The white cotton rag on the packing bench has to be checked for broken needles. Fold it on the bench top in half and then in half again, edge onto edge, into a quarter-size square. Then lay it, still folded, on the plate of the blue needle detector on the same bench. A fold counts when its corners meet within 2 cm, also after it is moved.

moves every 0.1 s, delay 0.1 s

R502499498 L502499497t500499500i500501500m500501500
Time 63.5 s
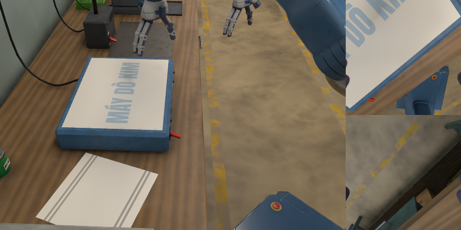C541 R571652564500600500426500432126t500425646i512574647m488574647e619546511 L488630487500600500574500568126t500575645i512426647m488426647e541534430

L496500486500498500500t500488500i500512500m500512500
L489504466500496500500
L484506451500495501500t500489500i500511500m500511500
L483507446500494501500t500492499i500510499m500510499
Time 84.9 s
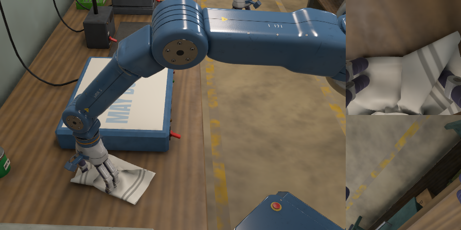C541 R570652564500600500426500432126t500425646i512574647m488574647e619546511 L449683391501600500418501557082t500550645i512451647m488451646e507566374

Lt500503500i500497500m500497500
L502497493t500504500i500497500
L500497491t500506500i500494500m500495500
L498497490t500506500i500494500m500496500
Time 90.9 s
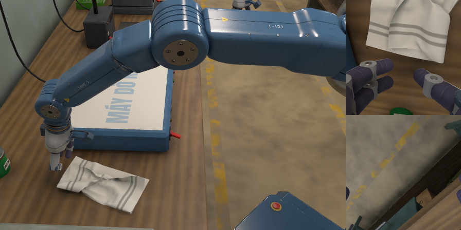C541 R570652564500600500426500432126t500425646i512574647m488574647e619546511 L426668395481597514489512401023t500521645i512480646m488481646e508566373

L504514497
L504508497
hold
hold
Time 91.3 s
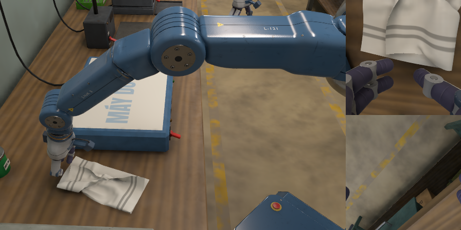C541 R570652564500600500426500432126t500425646i512574647m488574647e619546511 L426674396480597516486513402023t500521645i512480646m488481646e507571376

L505496495499500500500
hold
hold
L504504496500500500500
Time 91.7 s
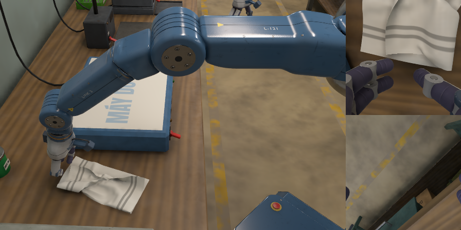C541 R571652564500600500426500432126t500425646i512574647m488574647e619546511 L426674396480597516485513402023t500521645i512480646m488481646e507571376

L504511496
L505513496
L505511497500500501500
L505507497
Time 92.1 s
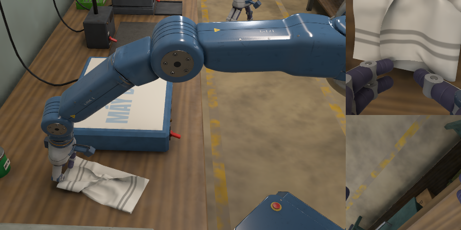C541 R570652564500600500426500432126t500425646i512574647m488574647e619546511 L426680396481597516485513402023t500521645i512480646m488481646e507576378

L505503497
L505500496
L505499496
L505499496
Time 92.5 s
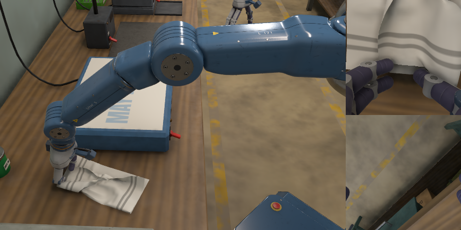C541 R571652564500600500426500432126t500425646i512574647m488574647e619546511 L426682396480597516484513402023t500520645i512480646m488481646e507579379

Lt500503500i500498500m500497500
L505499497t500504500
L505498499499499501500t500507500i500496500m500496500
L505498499t500507501m500497500
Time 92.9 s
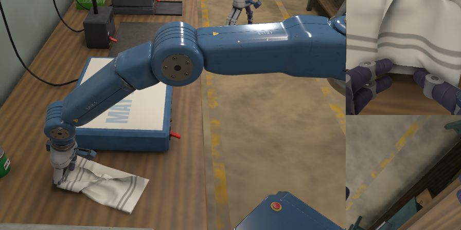C541 R571652564500600500426500432126t500425646i512574647m488574647e619546511 L426682396479597516484513402027t500522644i512478646m488478646e507579380

L505498499498499501500t500509501i500495500m500496500
L505498498
L505498498499499501500t500510501i500495500m500495500
L504498497499499501500t500510501
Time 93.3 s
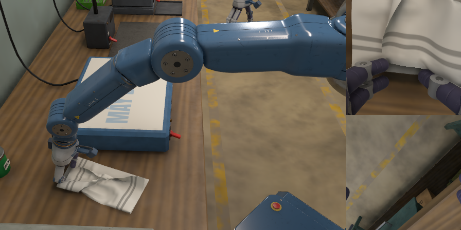C541 R571652564500600500426500432126t500425646i512574647m488574647e619546511 L426682398478597514485511402037t500527645i512474646m488474646e507577381

L504498497t500511501i500495500m500495500
L505499498499499500500t500510501i500497500
L505499498499499501500t500511501i500496500m500495500
L505499497499499501500i500497500m500497500
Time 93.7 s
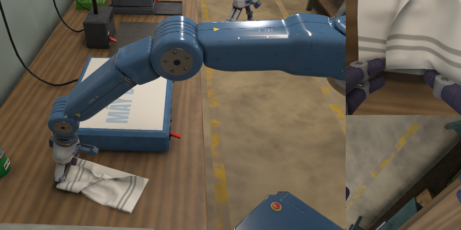C541 R571652564500600500426500432126t500425646i512574647m488574647e619546511 L426682399477597513485510402048t500535645i512469646m488469646e507577382

L505499497499499500500t500510501i500495500m500495500
L505499497499499500500m500497500
L505499497t500509501i500495500m500495500
L504499497499499500500t500508501
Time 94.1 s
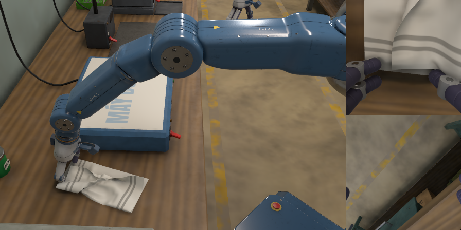C541 R571652564500600500426500432126t500425646i512574647m488574647e619546511 L426682400477597512485508401057t500540645i512465646m488466646e507576382

L504499496499499500500
Lt500505501
L505499495t500497500i500504500m500504500
Lt500486498i500511499m500511499
